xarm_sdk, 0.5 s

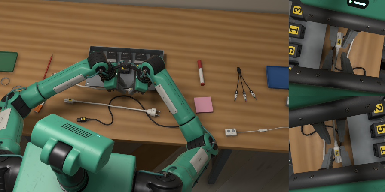R 592 -73 89, -2 41 -91, 100 7 1, 20. L 590 -36 94, 4 -43 -90, -100 -7 0, 22. Camera -243 -230 1539, 49 6 -87, 13 -99 1
right.set_servo_cartesian([592.2, -73.1, 89.2, 179.3, -24.4, 94.5])
right.set_gripper_position(158)
left.set_servo_cartesian([589.8, -36.2, 94.0, -179.7, -25.7, -86.0])
left.set_gripper_position(169)

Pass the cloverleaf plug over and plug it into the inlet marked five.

right.set_servo_cartesian([592.1, -72.8, 89.4, 179.3, -24.4, 94.5])
right.set_gripper_position(0)
left.set_servo_cartesian([590.3, -41.4, 86.9, -179.3, -26.0, -86.2])
left.set_gripper_position(0)
